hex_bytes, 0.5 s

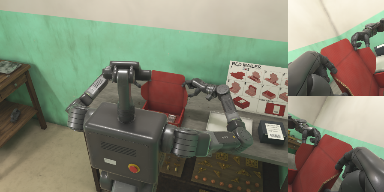R 222 902 1252, -61 71 35, -46 -68 57, 30, tips 18 16 124, 15 80 125, 6 44 75, -10 40 66, -21 39 60. L -12 902 1335, 70 71 -12, -72 68 -14, 30, tips 18 -17 125, 15 -79 125, 6 -43 74, -10 -40 67, -22 -39 60. Base. Camera 1944, -2 60 80, 100 3 0

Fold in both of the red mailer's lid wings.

7378216BB74AA1A5CEAA87DF7E580080080080080080080080080080080080080073D7E66BA8D4A13A30ACC7D482A7F6800800800800800800800800800800800800800800800
